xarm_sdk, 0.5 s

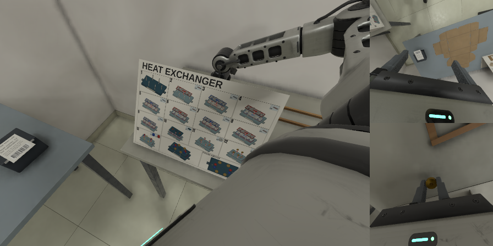R 393 -411 863, 0 0 -100, -91 -41 0, 25. L 411 368 1352, 0 0 -100, 0 100 0, 110. Base. Head -36 52. Camera 101 -44 1330, 50 -36 -79, -59 -81 0
right.set_servo_cartesian([393.3, -411.2, 862.6, 180.0, 0.0, -66.0])
right.set_gripper_position(195)
left.set_servo_cartesian([410.9, 368.0, 1352.4, -180.0, 0.0, -180.0])
left.set_gripper_position(850)
base.move(0.0, 0.0, 0.0)
head.move(-36.1, 52.1)

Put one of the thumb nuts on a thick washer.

right.set_servo_cartesian([415.0, -519.4, 933.3, 180.0, 0.2, -96.7])
right.set_gripper_position(3)
left.set_servo_cartesian([411.0, 367.6, 1352.5, -180.0, 0.0, -180.0])
base.move(-0.3, 0.0, 0.0)
